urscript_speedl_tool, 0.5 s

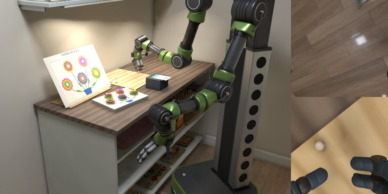R -56 690 2170, -1 100 1, 45 1 -89, 27, tips 0 -23 129, 12 21 131, -12 22 130. L 47 773 1137, -34 94 -1, 86 31 40, 126, tips 0 75 145, 12 -74 147, -12 -74 147. Base. Camera 1538, 0 39 92, 100 -1 0

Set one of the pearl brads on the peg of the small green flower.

speedl(in_tool([0.029, -0.039, 0.030, -0.02, 0.00, -0.02]), a=5) # right
rq_move(200) # right
set_thumb([0.000, 0.000, 0.000]) # right
set_index([0.000, 0.000, 0.000]) # right
set_middle([0.000, 0.000, 0.000]) # right
speedl(in_tool([0.000, 0.000, 0.000, 0.00, 0.00, 0.00]), a=5) # left
rq_move(0) # left
set_thumb([0.000, 0.000, 0.000]) # left
set_index([0.000, 0.000, 0.000]) # left
set_middle([0.000, 0.000, 0.000]) # left
set_base([0.000, 0.000, 0.000])
